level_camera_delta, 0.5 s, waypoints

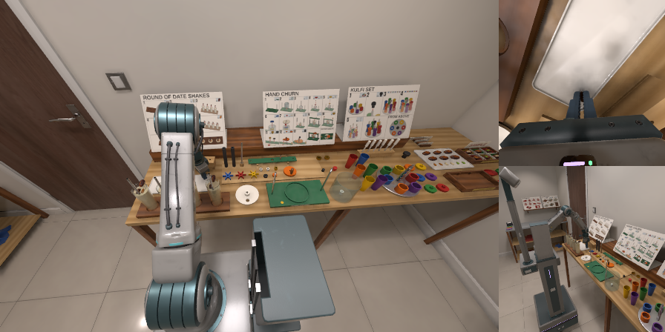R -245 716 600, 6 100 4, -65 1 76, 6. Base. Head -95 47. Camera 736, 0 73 69, 100 0 0

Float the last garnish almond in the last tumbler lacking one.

R495491492490570497501 B500500500 E501500
